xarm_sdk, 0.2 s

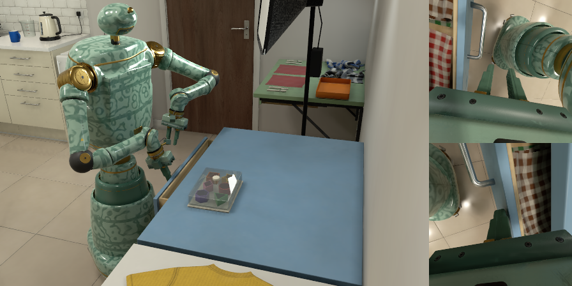R 360 -69 738, 28 19 -94, 93 20 31, 0. L 262 97 823, -12 -21 -97, -97 -18 16, 26. Base. Camera 1334 -1306 1638, -46 78 -43, 86 51 -2
right.set_servo_cartesian([360.4, -68.8, 738.2, 161.5, -6.9, 104.3])
right.set_gripper_position(0)
left.set_servo_cartesian([261.5, 96.9, 823.1, 170.8, -10.3, -78.0])
left.set_gripper_position(200)
base.move(0.0, 0.0, 0.0)

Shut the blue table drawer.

right.set_servo_cartesian([386.4, -55.7, 741.6, 158.8, -6.9, 104.9])
left.set_servo_cartesian([262.2, 98.0, 822.6, 170.7, -10.4, -78.0])
base.move(-0.1, -0.1, 0.0)
